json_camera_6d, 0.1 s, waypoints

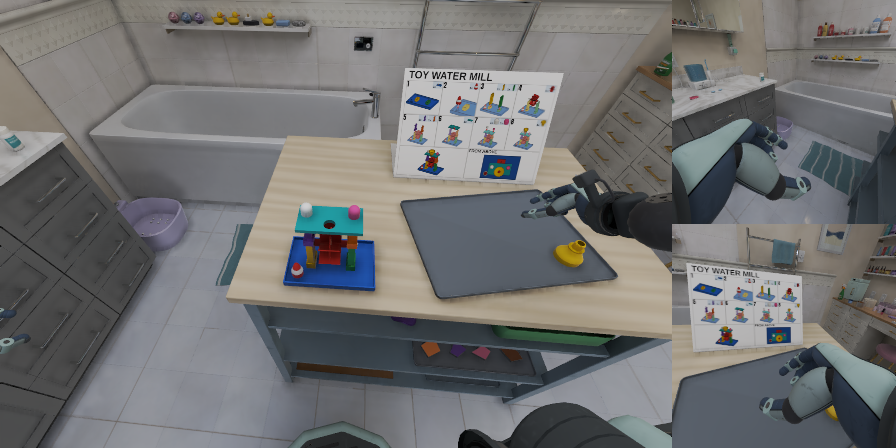R 380 -34 537, -49 18 85, 67 -55 50, 23, tips 13 14 104, 12 64 105, 5 36 62, -9 34 55. L -467 148 400, 46 2 89, 79 45 -42, 30, tips 13 -10 104, 12 -69 105, 5 -36 62, -9 -34 55. Base. Head -12 48. Camera 549, 0 -67 -74
{"right": {"position": [0.380, -0.034, 0.537], "rotation": [-0.562, -0.814, -0.147, 0.667, -0.551, 0.501], "gripper": 0.023, "thumb": [0.013, 0.014, 0.104], "index": [0.012, 0.064, 0.105], "middle": [0.005, 0.036, 0.062], "ring": [-0.009, 0.034, 0.055]}, "left": {"position": [-0.467, 0.148, 0.400], "rotation": [0.412, -0.891, -0.190, 0.787, 0.454, -0.417], "gripper": 0.030, "thumb": [0.013, -0.010, 0.104], "index": [0.012, -0.069, 0.105], "middle": [0.005, -0.036, 0.062], "ring": [-0.009, -0.034, 0.055]}, "base": [0.000, 0.000, 0.000], "head": [-0.209, 0.838]}

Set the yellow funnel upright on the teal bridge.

{"right": {"position": [0.432, -0.016, 0.550], "rotation": [-0.557, -0.818, -0.145, 0.674, -0.547, 0.496], "gripper": 0.023, "thumb": [0.013, 0.014, 0.104], "index": [0.012, 0.064, 0.105], "middle": [0.005, 0.036, 0.062], "ring": [-0.009, 0.034, 0.054]}, "left": {"position": [-0.467, 0.148, 0.401], "rotation": [0.411, -0.891, -0.190, 0.788, 0.453, -0.418], "gripper": 0.031, "thumb": [0.013, -0.010, 0.105], "index": [0.012, -0.068, 0.105], "middle": [0.005, -0.036, 0.062], "ring": [-0.009, -0.034, 0.055]}, "base": [0.000, 0.000, 0.000], "head": [-0.207, 0.838]}
